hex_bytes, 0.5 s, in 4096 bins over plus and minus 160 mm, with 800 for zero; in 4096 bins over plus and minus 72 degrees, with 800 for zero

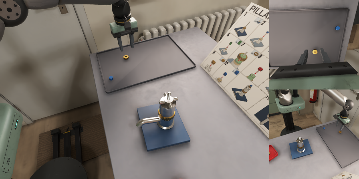R -75 420 626, 0 100 0, -93 0 -36, 43. Base. Camera 530, -7 76 64, 100 9 0

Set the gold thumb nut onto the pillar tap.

5E4806ACE7FC8047DF9BD800800800
